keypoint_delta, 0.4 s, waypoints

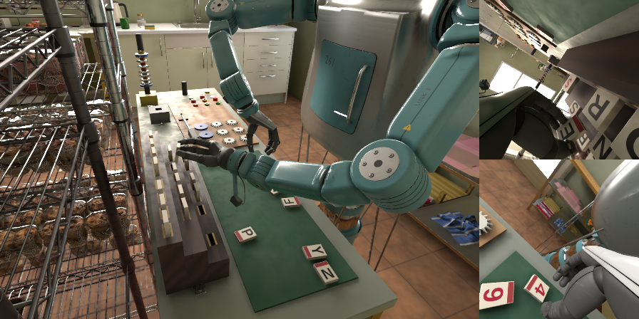R 77 438 758, -7 99 -15, 96 11 25, 38, tips 16 20 125, 21 73 126, 4 73 126. L -138 357 607, -98 -20 -10, 13 -11 -99, 28, tips 14 -24 125, 21 -66 126, 4 -68 125. Base. Camera 501, 1 53 85, 100 -3 0

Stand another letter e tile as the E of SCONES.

R495515480520511535518496546t500500500 L483499519511518469504503438t502494499i499505499m500502499 B500500500
